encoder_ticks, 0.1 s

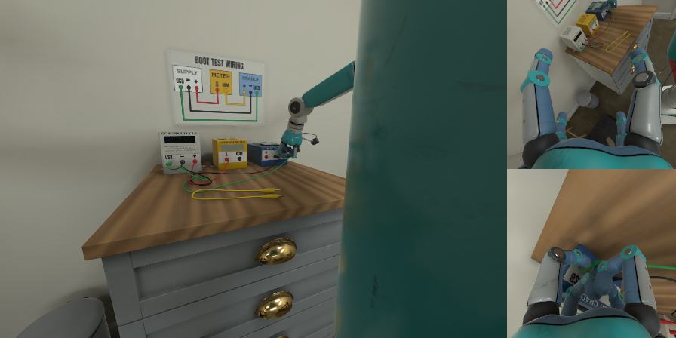R joints 63 108 -87 78 104 -47 -67, 385 -759 40, 31 -26 -91, 62 78 -1, 7, tips 0 -10 111, 15 0 72, 0 11 112, 3 0 72. L joints 87 58 -15 106 -68 86 -65, 383 128 428, 26 -79 -55, -87 -45 23, 126, tips 0 73 123, 73 0 123, 0 -73 123, -73 0 123. Torso joints 406. Base. Head -58 13. Camera 126 -79 156, 52 -83 -23, -85 -53 0
2770,3279,1054,2932,3228,1508,1285,7,0,-10,111,15,0,72,0,11,112,3,0,72,3038,2708,1878,3251,1270,3023,1311,126,0,73,123,73,0,123,0,-73,123,-73,0,123,406,0,0,2048,1389,2198

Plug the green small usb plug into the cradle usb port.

2769,3280,1056,2937,3226,1510,1290,0,0,6,97,75,0,122,0,-14,88,12,0,67,3038,2708,1877,3250,1269,3023,1311,126,0,73,123,73,0,123,0,-73,123,-73,0,123,406,0,0,2048,1390,2198
